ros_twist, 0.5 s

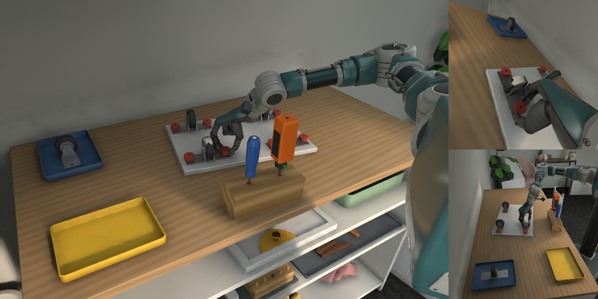R 523 -329 38, 1 10 -99, 99 -11 0, 29, tips 18 26 123, 23 70 125, 5 71 124, -9 40 61, -21 40 55. Base. Camera 232 443 557, 30 -79 -54, -93 -37 3

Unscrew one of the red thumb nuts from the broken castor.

twist: {linear: {x: 0.002, y: 0.004, z: 0.000}, angular: {x: -0.01, y: 0.00, z: -1.65}}
gripper: {position: 0.028}
thumb: {thumb_x: -0.005, thumb_y: -0.005, thumb_z: 0.002}
index: {index_x: 0.000, index_y: 0.002, index_z: 0.002}
middle: {middle_x: 0.003, middle_y: -0.001, middle_z: 0.002}
ring: {ring_x: -0.001, ring_y: 0.000, ring_z: 0.010}
little: {little_x: -0.001, little_y: 0.000, little_z: 0.011}
cmd_vel: {linear: {x: 0.000, y: 0.000}, angular: {z: 0.000}}
